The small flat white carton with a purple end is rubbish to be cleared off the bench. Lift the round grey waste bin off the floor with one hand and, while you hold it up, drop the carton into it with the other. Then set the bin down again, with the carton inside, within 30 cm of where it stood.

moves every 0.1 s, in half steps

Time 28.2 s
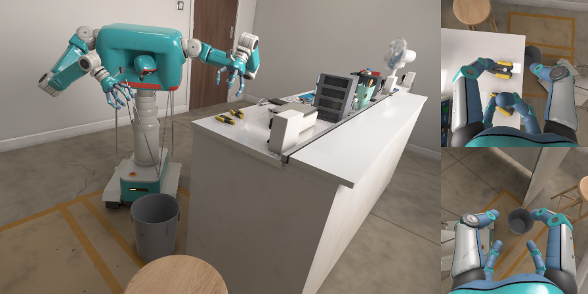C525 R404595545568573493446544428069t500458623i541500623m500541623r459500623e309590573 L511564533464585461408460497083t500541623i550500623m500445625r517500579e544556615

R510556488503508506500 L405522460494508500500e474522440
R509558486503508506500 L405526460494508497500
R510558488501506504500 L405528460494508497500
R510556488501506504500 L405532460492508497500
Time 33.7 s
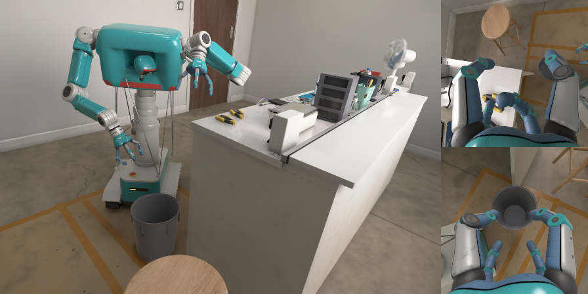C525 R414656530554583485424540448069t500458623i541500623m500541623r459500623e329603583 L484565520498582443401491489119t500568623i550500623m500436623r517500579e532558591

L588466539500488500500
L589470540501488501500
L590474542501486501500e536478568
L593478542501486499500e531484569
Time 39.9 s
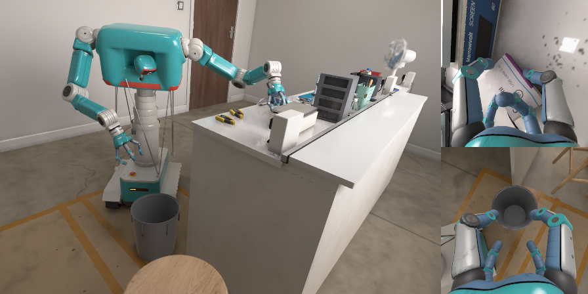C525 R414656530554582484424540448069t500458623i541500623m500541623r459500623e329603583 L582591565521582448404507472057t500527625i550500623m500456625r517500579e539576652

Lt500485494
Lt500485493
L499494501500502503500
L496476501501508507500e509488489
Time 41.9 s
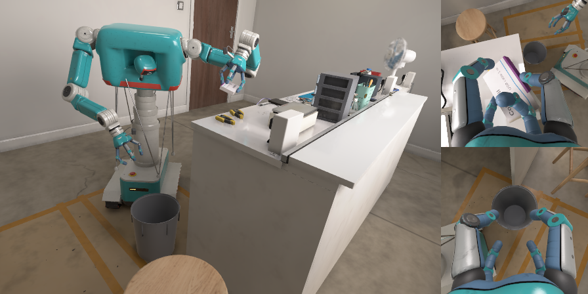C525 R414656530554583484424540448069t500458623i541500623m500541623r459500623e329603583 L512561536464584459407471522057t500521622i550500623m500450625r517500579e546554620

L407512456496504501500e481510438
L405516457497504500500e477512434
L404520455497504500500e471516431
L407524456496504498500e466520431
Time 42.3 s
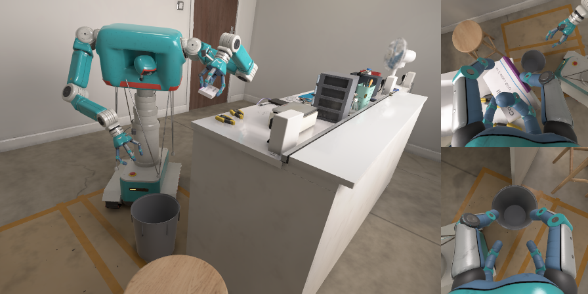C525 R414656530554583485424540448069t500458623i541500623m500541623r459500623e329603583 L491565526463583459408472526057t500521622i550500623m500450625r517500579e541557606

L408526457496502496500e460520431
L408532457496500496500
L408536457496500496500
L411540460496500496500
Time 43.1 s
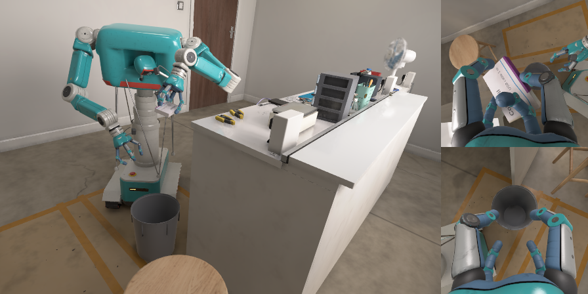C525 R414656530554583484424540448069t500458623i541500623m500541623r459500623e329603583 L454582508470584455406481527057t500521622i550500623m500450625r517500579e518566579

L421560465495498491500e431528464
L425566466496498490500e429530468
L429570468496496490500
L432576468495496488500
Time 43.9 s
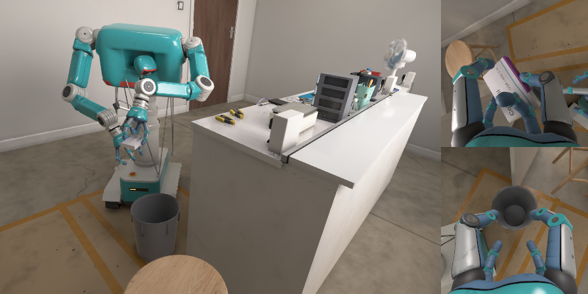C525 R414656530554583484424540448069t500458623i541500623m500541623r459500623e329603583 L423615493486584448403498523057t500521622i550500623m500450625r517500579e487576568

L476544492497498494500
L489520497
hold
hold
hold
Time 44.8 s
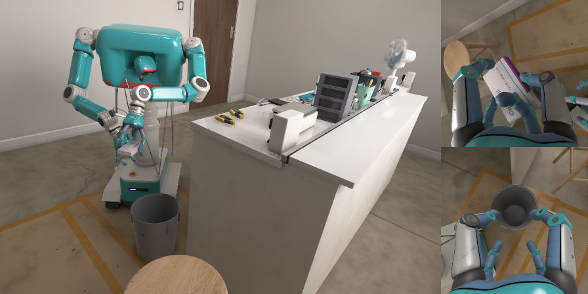C525 R414658530554583485425540448069t500458623i541500623m500541623r459500623e330604584 L421621492488584448403500523057t500521622i550500623m500450625r517500579e482577567

R500538503e512550516 L500536503e510520488
R500546503501500501500e512556516 L501544501e510528488
R500554503e515558516 L501552501501500501500e509534489
R499552501e511556515 L499550501e506536489
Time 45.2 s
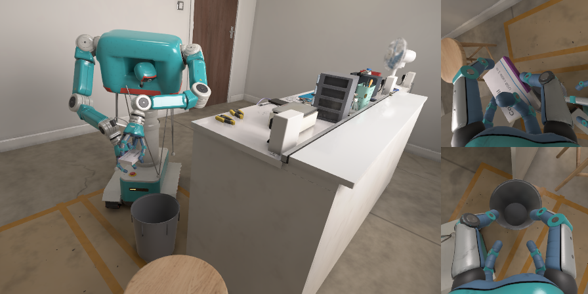C525 R414669531554583485424540448069t500458623i541500623m500541623r459500623e333616587 L421632492487585448403499523057t500521622i550500623m500450625r517500579e484584565

R499546501e507554510 L499544501e506536489
R501540501e505552509 L500540500e506536489
R501542501e507550507 L500542500e506536489
R500540500e505550506 L500540503e506536489
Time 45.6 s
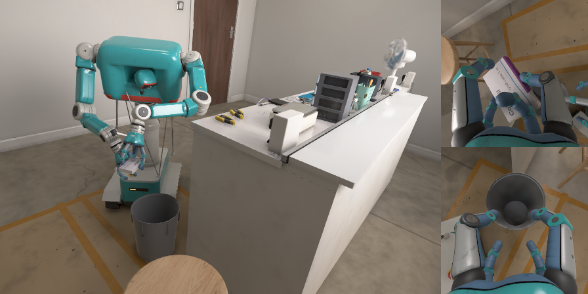C525 R414678531554583485424540448069t500458623i541500623m500541623r459500623e334628589 L421641492487585448403499523057t500521622i550500623m500450625r517500579e486592563

R500538500e505550506 L501538501e506538489
R500540503e507550507 L501540501e506538489
R499542501e507550507 L499542501e506538489
R500542500e507550507 L500540500e506538489
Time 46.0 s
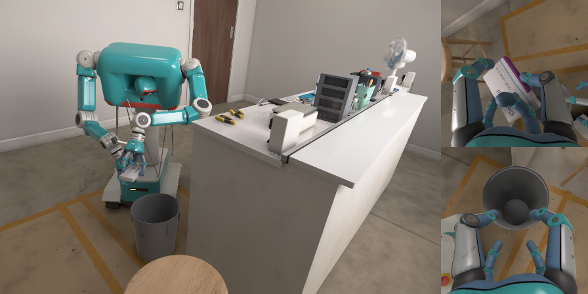C525 R414687531554583485424540448069t500458623i541500623m500541623r459500623e336639591 L421650492487585448403499523057t500521622i550500623m500450625r517500579e488601560

R500542500e507550507 L500540500e506540489
R501540501e508550509 L500538500e506540489
R500538500e511550509 L499538501e508538488
R500538500e511550509 L500536500e508536488
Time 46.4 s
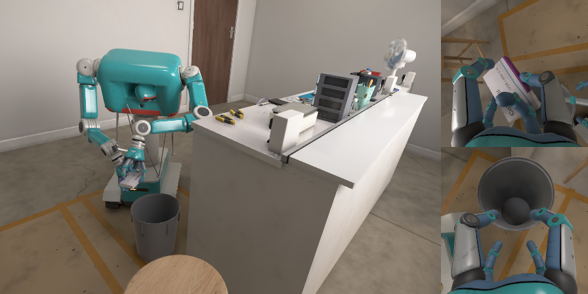C525 R414695531554583485424540448069t500458623i541500623m500541623r459500623e338650593 L421659492487585448403499523057t500521622i550500623m500450625r517500579e489609558

R500534500e512550510 L501532501e509536486
R501524499e514548509 L500520500499500499500e508530485
R500512497e515530510 L500510500e506514489
R500502497497500500500e511510509 L499500499e503500494
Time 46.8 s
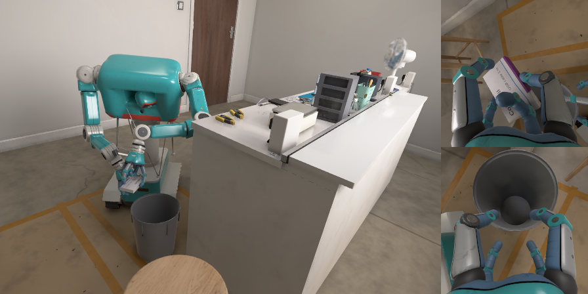C525 R414699530554583485424540448069t500458623i541500623m500541623r459500623e341659595 L421662492488584448403500523057t500521622i550500623m500450625r517500579e491616555

Le500496500
hold
hold
hold
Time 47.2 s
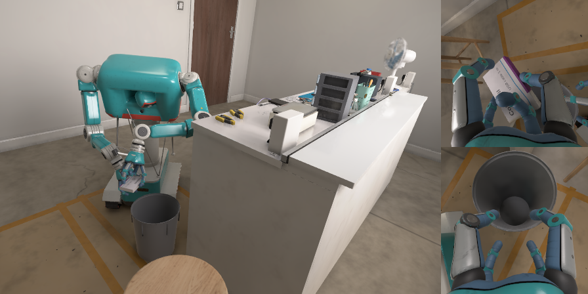C525 R414699530554583484424540448069t500458623i541500623m500541623r459500623e341659595 L421662492488584448403500523057t500521622i550500623m500450625r517500579e491615555

R496514496500496500500t500507500i493500500m500493500r507500500
R490526490501490499500t500512500i488500500m500488500r512500500
R491544484501486499500t500512500i488500500m500488500r512500500
R492560480500486500500t500505500i495500500m500495500r505500500 L501500501
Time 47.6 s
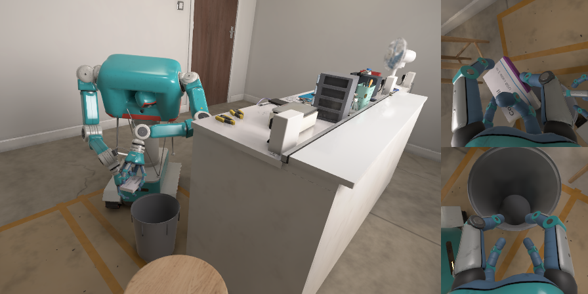C525 R413706528555583489429540443047t500470623i531500623m500531623r469500623e340658592 L421662492488585448403500523057t500521622i550500623m500450625r517500579e491615555

R496566481500486500500t500507498i490500498m500490498r510500498
R502566485500488500500t500503500i498500500m500498500r502500500
R506560489499490499500t500503499i496500499m500496499r504500499
R507550493499492499500t500511496i485500494m500485494r515500494
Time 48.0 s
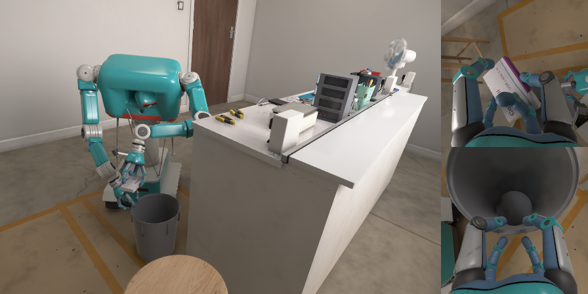C525 R413720524557582494434541436038t500474622i526500622m500526622r474500622e343654585 L421662492488585448403500523057t500521622i550500623m500450625r517500579e491615555

R506536497500494500500t500502500i497500500m500497500r503500500
R504524499t500509497i487500495m500487495r513500495
R503514500t500495503i507500504m500507504r493500504
hold
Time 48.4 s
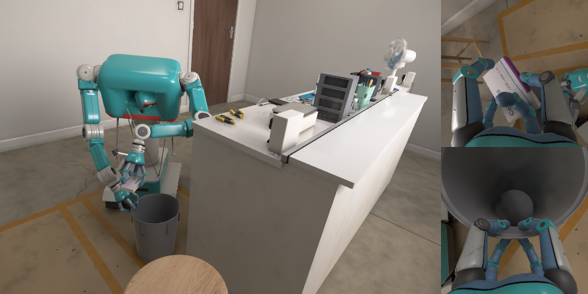C525 R414724524557582495436541435027t500479622i519500621m500519621r481500621e347652582 L421662492488585448403500523057t500521622i550500623m500450625r517500579e491615555

hold
Rt500497501
hold
R499504501i501500500m500501500r499500500
hold
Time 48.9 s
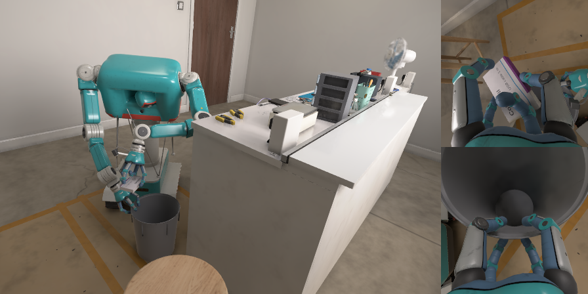C525 R414724524557582495436541435037t500474623i525500623m500525623r475500623e347652582 L421662492488585448403500523057t500521622i550500623m500450625r517500579e491615555

hold
hold
R501502501t500506500i494500500m500494500r506500500
hold
Rt500506500i494500500m500494500r506500500
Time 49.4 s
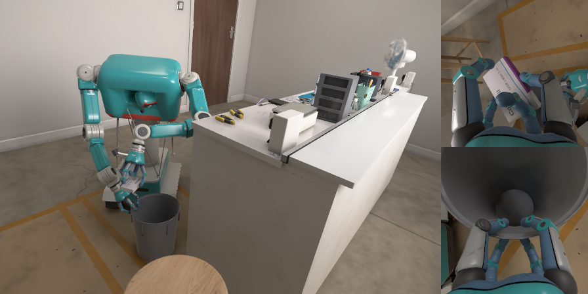C525 R414725524557582495436541435029t500479623i521500623m500521623r479500623e347652582 L421662492488585448403500523057t500521622i550500623m500450625r517500579e491615555

Rt500506500i494500500m500494500r506500500
Rt500506500i494500500m500494500r506500500
Rt500506500i494500500m500494500r506500500
Rt500500499i494500499m500494499r506500499
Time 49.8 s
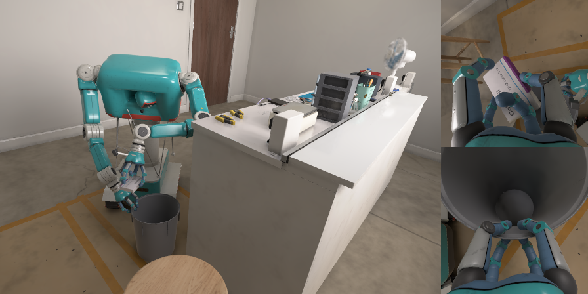C525 R414724524557582495436541435018t500485624i515500624m500516624r485500624e347652582 L421662492488585448403500523057t500521622i550500623m500450625r517500579e491615555

Rt500499499i494500499m500499499r506500499
Ri494500500r506500500
Ri495500500r500500499
Ri494500499r500500499
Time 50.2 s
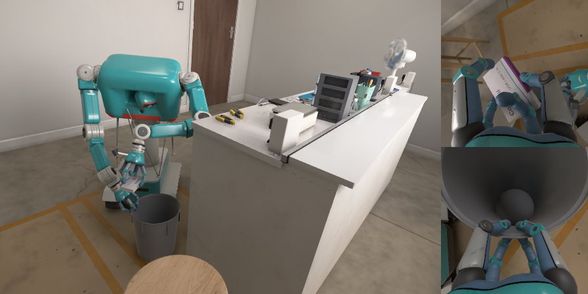C525 R414724524557582495436541435019t500483623i511500624m500515623r487500624e347652582 L421662492488585448403500523057t500521622i550500623m500450625r517500579e491615555

Ri492500499
hold
Rt500501500i496500498m500499500r501500500
Rt500510496i484500490m500486494r514500493
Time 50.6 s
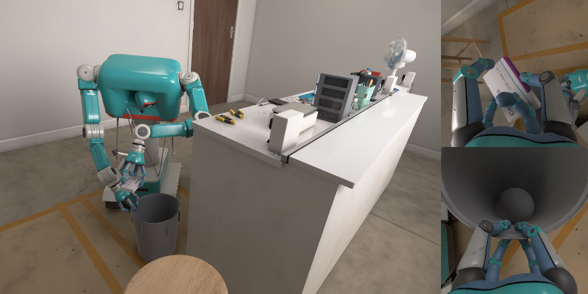C525 R414724524557582495436540435020t500483623i509500625m500516623r487500623e347652582 L421662492488585448403500523057t500521622i550500623m500450625r517500579e491615555

Rt500518490i474500479m500475484r525500483
Rt500521486i468500472m500468477r531500476
hold
R503492500499502499500t500515490i471500477m500474482r527500480
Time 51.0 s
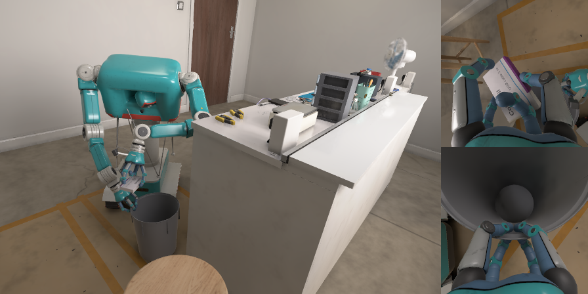C525 R414725524555584495435539435010t500488620i508500623m500512621r489500622e347652581 L421662492488585448403500523057t500521622i550500623m500450625r517500579e491615555

R501476499500506497500t500511494i476500483m500480488r522500486
R495458494501512499500t500512493i473500480m500479486r524500483
R483444488503518503500t500514491i470500476m500477483r526500480
R474432481503522506500t500517489i468500472m500475481r529500477
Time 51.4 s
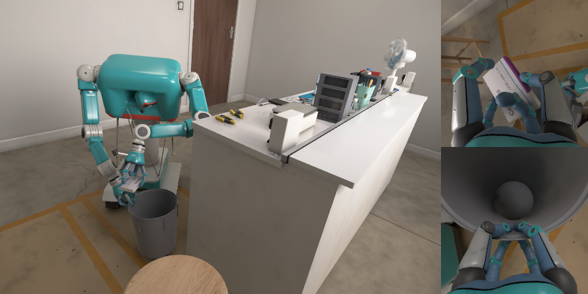C525 R412715522551585491427538443007t500489621i508500624m500510620r491500621e344654585 L421662492488585448403500523057t500521622i550500623m500450625r517500579e491615555

R464420470503528506500i468500473m500475481r528500479
R455416466503532506500m500477484r525500481
R453416464504532507500
R457414466503532509500e486492483
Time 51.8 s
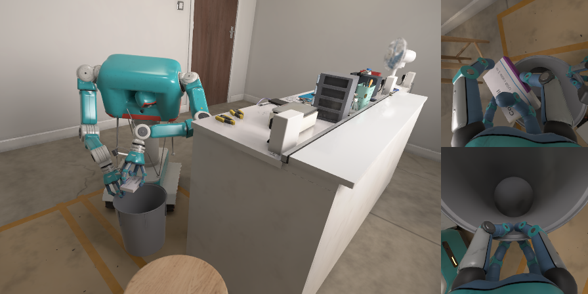C525 R401697515541589482413533464006t500489621i509500624m500508619r492500620e340655585 L421662492488585448403500523057t500521622i550500623m500450625r517500579e491615555

R466408472503532509500
R475414479503528506500t500517488i467500472m501479485r524500482
R488432490501522504500
R496456498500514503500
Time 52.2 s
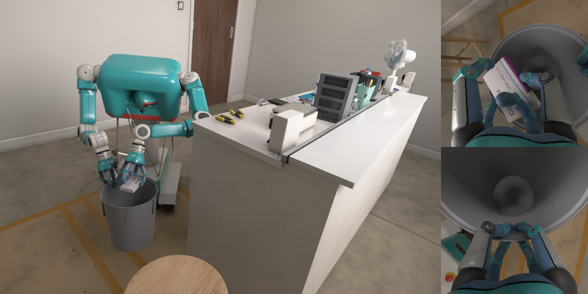C525 R396681511531592477406528482006t500489621i509500624m500508619r492500620e340652581 L421662492488585448403500523057t500521622i550500623m500450625r517500579e491615555

R500480500500506500500
hold
Rt500518488i467499471m501479486r524499483
R501500501497500497500i467499471m501479486r524499483
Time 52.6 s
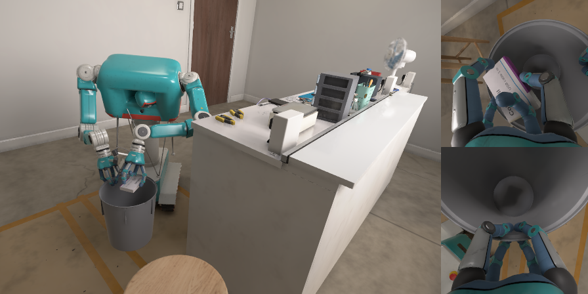C525 R396679511530592477405527484006t500489621i509500624m500508619r492500621e341652580 L421662492488585448403500523057t500521622i550500623m500450625r517500579e491615555

Ri467499471m502479486r524499483
Ri467499471m502480486r524499483
Rt500518487i467499470m502480485r523499482
R499498501497500497500i467499470m502480486r523498483 Lt500507500m500496500
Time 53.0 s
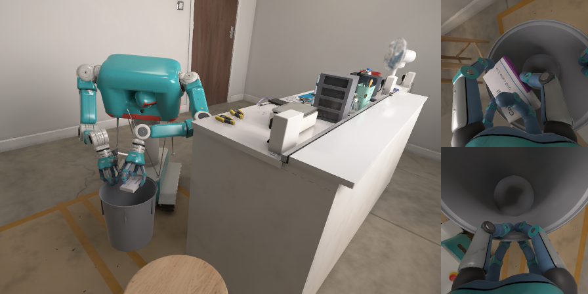C525 R397679511531592477405527484006t500489621i509500624m500508619r492500621e341652580 L421662492488585448403500523057t500521622i550500623m500450625r517500579e491615555

Ri466499470m502480486r523498483 Lt500512503m500494500
Ri466498470m502480486r523498483 Lt500512503m500493500
Rt501518487i466498470m502480486r523498483 Lt500512502m500495499
Rt501518487i466498470m502480486r523498483 Lt500512501m500499499
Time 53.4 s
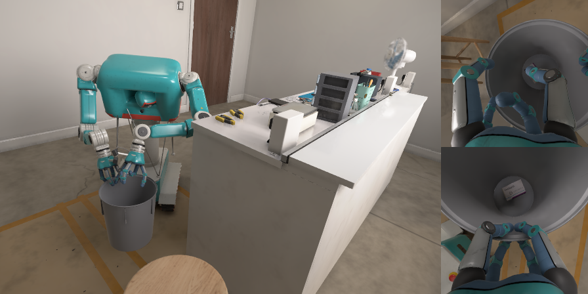C525 R396679511531592476405528484006t500489621i509500624m500508619r492500621e341652580 L421662492488585448403500523078t500535624i550500623m500444625r517500579e491615555

Rt501518487i466498469m503480486r523498483 Lt500512501m500500499
Rt501518487i466498470m503480487r523498484 Lt500511500
Rt501518487i466498470m503480487r523498484 Lt500510499m500501499
Rt501518487i466498470m503480487r523498484 Lt500509498
